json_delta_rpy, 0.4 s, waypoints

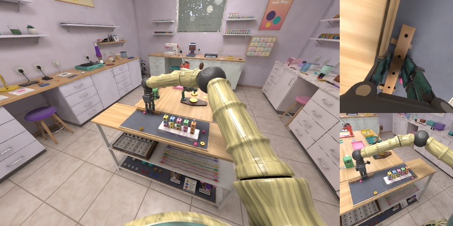R 940 -23 39, -1 0 -100, -86 52 0, 39. Base. Head -12 36. Camera 136 -19 578, 79 -17 -59, -21 -98 0

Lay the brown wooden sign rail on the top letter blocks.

{"arm": {"position": {"x": 0.3, "y": -0.3, "z": -0.3}, "grip": 0.00}}
